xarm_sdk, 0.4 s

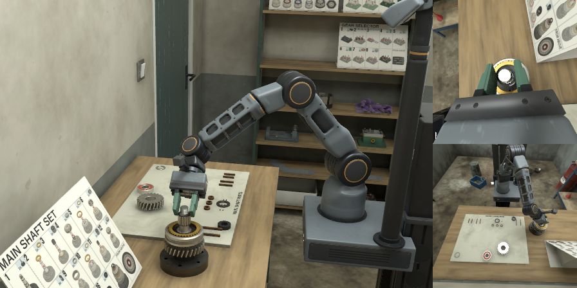R 516 320 170, 1 79 -61, 100 -1 0, 34. Base. Camera 269 1510 793, 13 -93 -34, -99 -15 2
arm.set_servo_cartesian([516.5, 320.2, 169.8, 179.9, -52.1, 89.4])
arm.set_gripper_position(310)
base.move(0.0, 0.0, 0.0)

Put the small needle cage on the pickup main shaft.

arm.set_servo_cartesian([516.5, 319.7, 151.2, 180.0, -52.1, 89.3])
arm.set_gripper_position(0)
base.move(0.1, 0.0, 0.0)
